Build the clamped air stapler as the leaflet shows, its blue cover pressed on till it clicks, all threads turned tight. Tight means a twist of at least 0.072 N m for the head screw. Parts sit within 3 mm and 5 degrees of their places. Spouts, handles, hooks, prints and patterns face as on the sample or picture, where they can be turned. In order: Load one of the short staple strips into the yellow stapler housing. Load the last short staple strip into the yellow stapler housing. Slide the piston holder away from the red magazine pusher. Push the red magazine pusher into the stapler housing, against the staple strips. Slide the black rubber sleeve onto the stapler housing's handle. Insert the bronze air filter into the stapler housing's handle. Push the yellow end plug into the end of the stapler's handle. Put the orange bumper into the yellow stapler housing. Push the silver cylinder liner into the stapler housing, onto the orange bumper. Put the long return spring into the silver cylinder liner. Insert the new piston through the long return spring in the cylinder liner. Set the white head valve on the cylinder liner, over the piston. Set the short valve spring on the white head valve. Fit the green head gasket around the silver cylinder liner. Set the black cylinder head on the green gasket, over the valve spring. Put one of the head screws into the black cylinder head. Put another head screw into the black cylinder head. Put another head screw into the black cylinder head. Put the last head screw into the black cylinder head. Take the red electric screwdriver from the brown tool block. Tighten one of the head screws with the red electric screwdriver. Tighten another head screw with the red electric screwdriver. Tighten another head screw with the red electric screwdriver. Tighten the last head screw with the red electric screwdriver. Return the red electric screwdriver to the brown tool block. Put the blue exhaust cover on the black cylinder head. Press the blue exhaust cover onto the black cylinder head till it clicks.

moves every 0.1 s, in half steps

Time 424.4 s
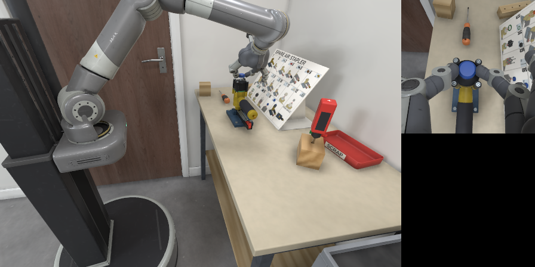C533 R546566473488572569599501516025t500474676i530595676m500521678r470595676e459496437

R498506501
R498512501
R498510501
R500508500
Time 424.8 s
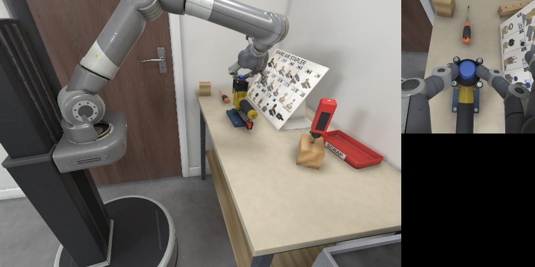C533 R546568473488572569599501516025t500474676i530595676m500521678r470595676e459497438

R500506500
R500506500
R500504500
hold
